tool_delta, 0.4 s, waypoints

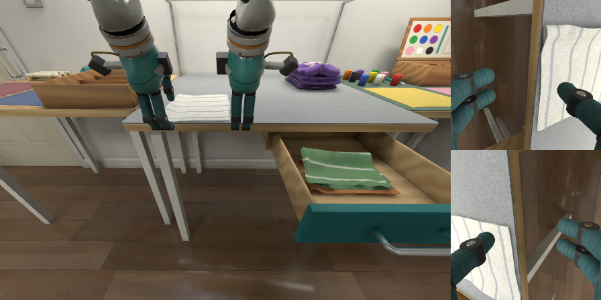R 32 137 355, 0 86 51, -1 51 -86, 63, tips 0 -41 146, 12 40 147, -12 40 147. L -132 136 354, 0 86 51, 1 -51 86, 63, tips 0 41 145, 12 -39 147, -12 -39 147. Base. Head 0 35. Camera 977, 0 57 82, 100 0 0

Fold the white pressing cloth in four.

R454460541509500501501t500500500i500500500m500500500 L539539540491500500501i500500500m500500500 B500500500
